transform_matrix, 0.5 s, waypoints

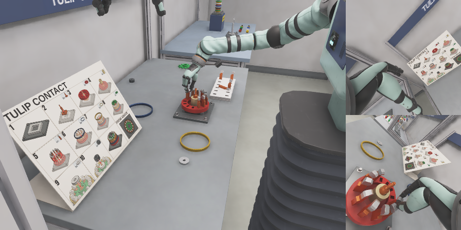R 500 -298 91, 7 2 -100, 53 85 6, 2, tips 13 29 105, 14 49 106, 6 38 53. L 466 277 500, 0 0 -100, -99 -14 0, 81, tips 13 10 103, 18 -89 104, 3 -89 105. Base. Camera 266 684 563, 25 -82 -51, -95 -30 1
right matrix: -0.845 0.530 0.075 0.500 0.533 0.846 0.025 -0.298 -0.050 0.061 -0.997 0.091; gripper: 0.002; thumb: 0.013 0.029 0.105; index: 0.014 0.049 0.106; middle: 0.006 0.038 0.053
left matrix: 0.137 -0.991 0.001 0.466 -0.991 -0.137 0.001 0.277 -0.001 -0.001 -1.000 0.500; gripper: 0.081; thumb: 0.013 0.010 0.103; index: 0.018 -0.089 0.104; middle: 0.003 -0.089 0.105
base: 0.000 0.000 0.000

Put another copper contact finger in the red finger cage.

right gripper: 0.010; thumb: 0.013 0.022 0.104; index: 0.013 0.054 0.106; middle: 0.006 0.037 0.060
left matrix: 0.137 -0.991 0.001 0.466 -0.991 -0.137 0.000 0.277 0.000 -0.001 -1.000 0.500
